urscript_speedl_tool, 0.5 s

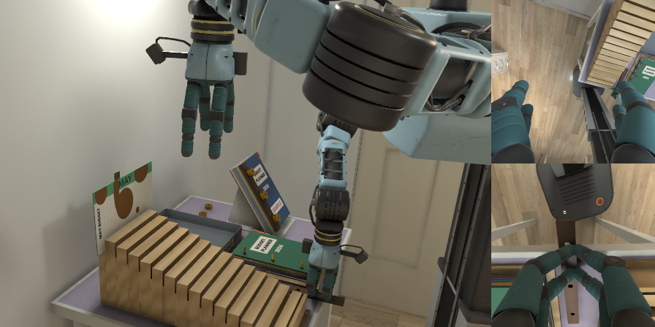R 209 641 957, 0 100 0, -36 0 -93, 0, tips 19 -4 130, 19 6 131, -19 7 131, -19 -3 130. L -41 202 685, 0 100 0, 11 0 99, 112, tips 19 66 131, 19 -66 131, -19 -66 131, -19 66 131. Base. Camera 663, 2 33 94, 100 -6 0

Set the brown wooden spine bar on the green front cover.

speedl(in_tool([0.004, 0.001, -0.004, 0.00, 0.00, 0.00]), a=5) # right
rq_move(255) # right
set_thumb([0.000, -0.015, 0.010]) # right
set_index([0.000, 0.018, 0.014]) # right
set_middle([0.000, 0.016, 0.014]) # right
set_ring([0.000, -0.019, 0.016]) # right
speedl(in_tool([0.000, 0.000, 0.000, 0.00, 0.00, 0.00]), a=5) # left
rq_move(0) # left
set_thumb([0.000, 0.000, 0.000]) # left
set_index([0.000, 0.000, 0.000]) # left
set_middle([0.000, 0.000, 0.000]) # left
set_ring([0.000, 0.000, 0.000]) # left
set_base([0.000, 0.000, 0.000])
